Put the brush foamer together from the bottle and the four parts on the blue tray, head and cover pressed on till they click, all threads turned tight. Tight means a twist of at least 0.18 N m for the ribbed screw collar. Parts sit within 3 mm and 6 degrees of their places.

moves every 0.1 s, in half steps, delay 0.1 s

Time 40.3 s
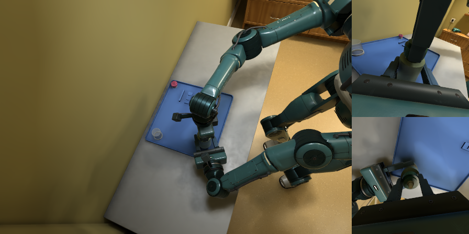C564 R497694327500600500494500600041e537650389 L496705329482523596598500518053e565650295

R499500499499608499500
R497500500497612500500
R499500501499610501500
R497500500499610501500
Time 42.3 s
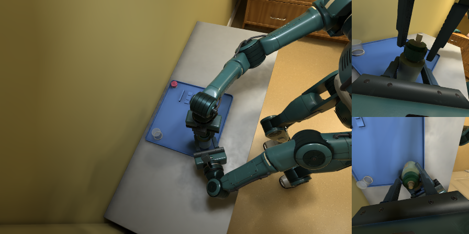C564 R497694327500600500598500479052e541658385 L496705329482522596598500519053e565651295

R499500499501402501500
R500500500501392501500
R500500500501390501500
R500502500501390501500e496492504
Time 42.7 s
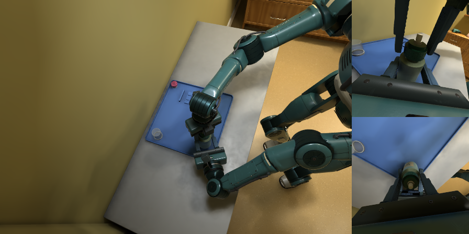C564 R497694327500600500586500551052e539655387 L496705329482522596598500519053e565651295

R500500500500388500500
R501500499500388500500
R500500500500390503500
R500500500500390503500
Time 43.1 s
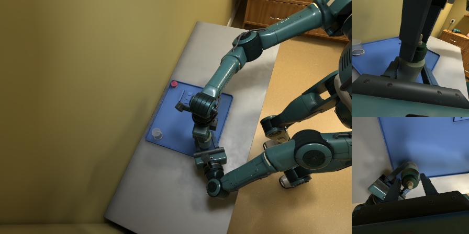C564 R497695327500600500519500598052e538653388 L496705329482522596598500519053e565651295

R499500499500390500500
R500502497500390500500
R501500499500390500500
R500500500501390501500
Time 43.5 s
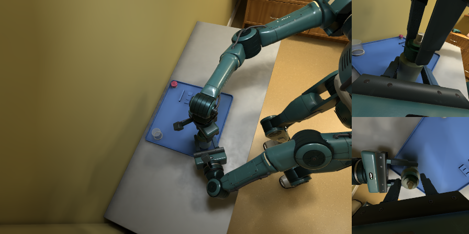C564 R497695326500600500439500579052e537649389 L496705329482522596598500519053e565651295

R500500500500390503500e499498501
R500500500499390501500
R500500500500390500500
R500500500501390501500
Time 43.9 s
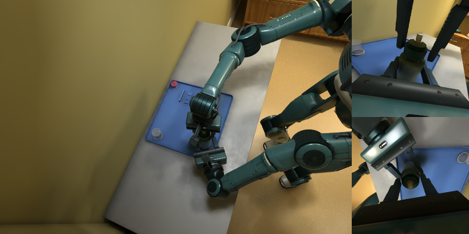C564 R497695327500600500400500508052e536648390 L496705329482522596598500519053e565651295

R501500499501388501500
R500500500500390500500
R500500500500392500500
R501500501499390501500
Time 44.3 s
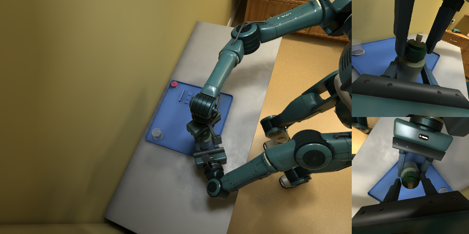C564 R497694327500600500428500431052e536645390 L496705329482522596598500519053e565651295

R501500501500392503500
R500500500501414501500
R499502499500438500481
R499500499500468500500
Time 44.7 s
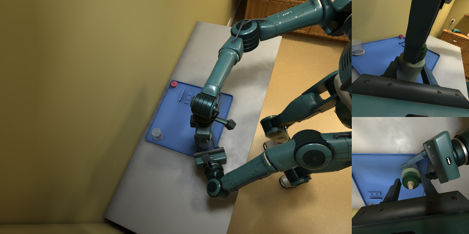C564 R497694327500600500491500400051e535643391 L496705329482522596598500519053e565651295

R499500501
hold
R500500503500504500500
R499500501500522500500
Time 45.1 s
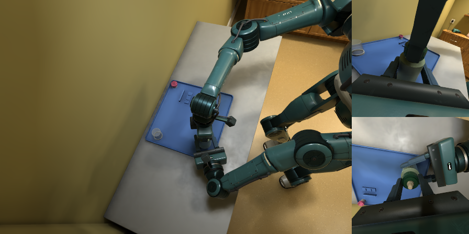C564 R497694326500600500500500400041e535643391 L496705329482522596598500518053e565651295

R500500500501548499500
R500500500501578499500e503510494
R500500500501598499500
R499500501500608497500
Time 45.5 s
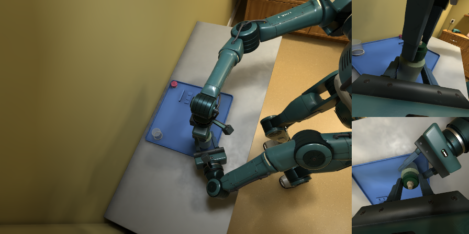C564 R497695326500600500457500410041e535644391 L496705329482522596598500518053e565651295

R499500501499610499500
R500500500499612499500
R500500500500610497500
R500500500500610497500e506514497
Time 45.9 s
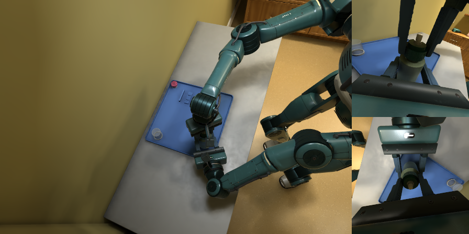C564 R497695326500600500404500472041e536646390 L496705329482523596598500518053e565650295

R500500500499610499500
R499500501499610499500
R499500501499612499500
R499500501499612499500
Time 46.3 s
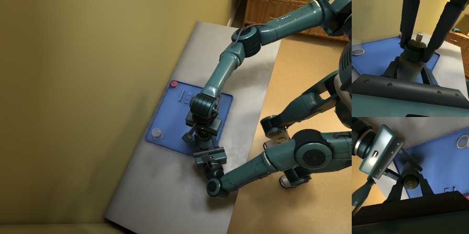C564 R497695327500600500415500553041e537648390 L496705329482523596598500518053e565650295

R500500500499612499500
R500500500499610499500e506516494
R500500500499610499500
R499500501499610499500
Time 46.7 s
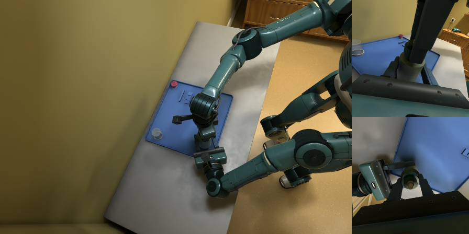C564 R497695327500600500484500599041e537651389 L496705329482523596598500518053e565650295

R499498501499610499500
R499498501499612499500
R499498501499610499500
R500498500499610501500e507520493
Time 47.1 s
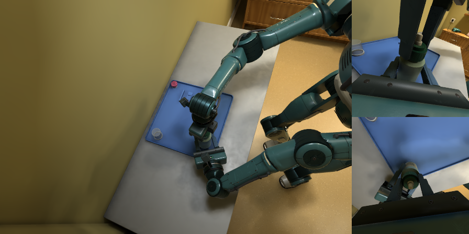C564 R497695327501600500563499578041e539653387 L496705329482523596598500518053e565650295

R499498499499610501500
R497498500500612500500
R497498500500606500500
R499498501499586501500
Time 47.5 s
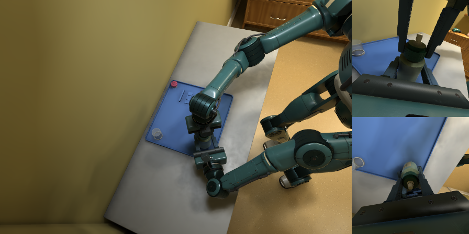C564 R497695327501600500600499506041e540657385 L496705329482523596598500518053e565650295

R499498501499562501500
R499498501499534501500
hold
hold
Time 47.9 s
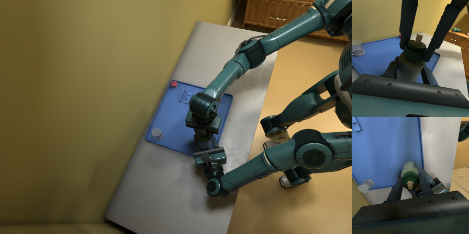C564 R497695327501600500594499467041e541659385 L496705329482523596598501518053e565650295

R497498500501498501511
hold
hold
hold
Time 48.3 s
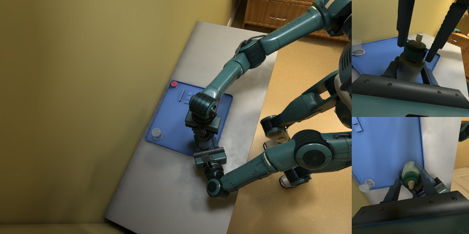C564 R497695327500600500594500467052e541658384 L496705329482522596598500519053e565651295

R500502500500496500500
R500502500500476500500
R500500500500450500500
R501498499499420501500
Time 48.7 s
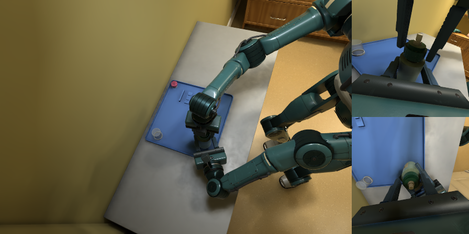C564 R497695327500600500598500480052e541658385 L496705329482522596598500519053e565651295

R501500499500398503500
R500502500501388501500
R500500500501386501500e494490503
R500500500500386500500
